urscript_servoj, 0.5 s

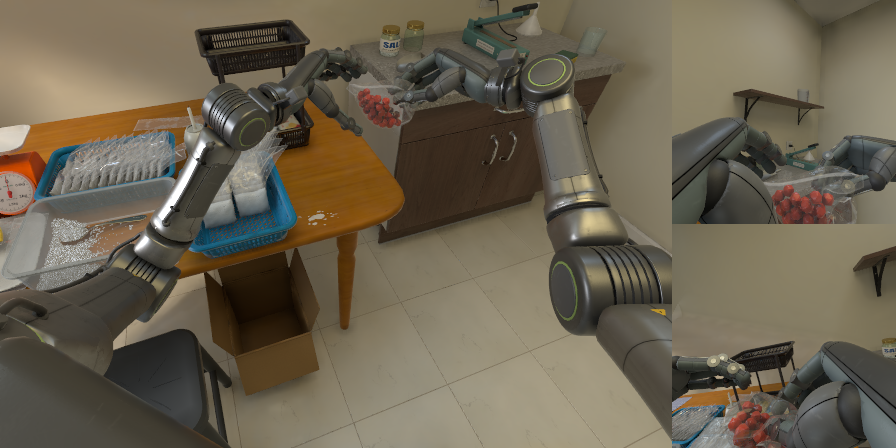R joints 70 -3 49 71 -64 -3, 781 203 308, -31 78 -54, 77 54 34, 1, tips 21 49 146, 25 70 149, 4 65 150, -15 60 145, -33 62 130. L joints 29 35 122 29 -59 56, 724 270 319, 63 -56 -54, -76 -30 -57, 102, tips 18 10 147, 25 -110 149, 5 -110 149, -15 -110 144, -33 -116 126. Torso joints 640. Camera 131 37 621, 64 30 -71, 42 -91 0
servoj([1.2134, -0.0539, 0.8596, 1.2393, -1.1197, -0.0570]) # right
rq_move(253) # right
set_thumb([0.021, 0.049, 0.146]) # right
set_index([0.025, 0.070, 0.149]) # right
set_middle([0.004, 0.065, 0.150]) # right
set_ring([-0.015, 0.060, 0.145]) # right
set_little([-0.033, 0.062, 0.130]) # right
servoj([0.5128, 0.6044, 2.1211, 0.4997, -1.0230, 0.9726]) # left
rq_move(26) # left
set_thumb([0.018, 0.010, 0.147]) # left
set_index([0.025, -0.110, 0.149]) # left
set_middle([0.005, -0.110, 0.149]) # left
set_ring([-0.015, -0.110, 0.144]) # left
set_little([-0.033, -0.116, 0.126]) # left
set_torso([0.640])

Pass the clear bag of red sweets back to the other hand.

servoj([1.2130, -0.0543, 0.8611, 1.2397, -1.1196, -0.0560]) # right
rq_move(255) # right
set_thumb([0.021, 0.070, 0.138]) # right
set_index([0.024, 0.055, 0.143]) # right
set_middle([0.005, 0.056, 0.146]) # right
set_ring([-0.015, 0.061, 0.145]) # right
servoj([0.5249, 0.5032, 2.0494, 0.4683, -0.9840, 0.8645]) # left
rq_move(43) # left
set_index([0.025, -0.103, 0.149]) # left
set_middle([0.005, -0.101, 0.149]) # left
set_ring([-0.015, -0.100, 0.144]) # left
set_little([-0.033, -0.109, 0.129]) # left
